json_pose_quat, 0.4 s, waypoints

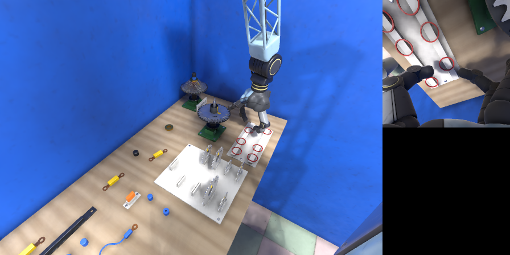R 602 -271 44, -1 0 -100, 100 -10 -1, 50, tips 0 -38 159, 30 125 156, 0 35 161, -30 125 157. Camera 184 282 597, 64 -39 -66, -53 -85 -1
{"arm": {"position": [0.602, -0.271, 0.044], "rotation": [0.003, -0.741, -0.672, 0.001], "gripper": 0.050, "thumb": [0.000, -0.038, 0.159], "index": [0.030, 0.125, 0.156], "middle": [0.000, 0.035, 0.161], "ring": [-0.030, 0.125, 0.157]}}

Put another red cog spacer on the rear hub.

{"arm": {"position": [0.605, -0.274, 0.009], "index": [0.030, 0.124, 0.157], "ring": [-0.030, 0.125, 0.156]}}
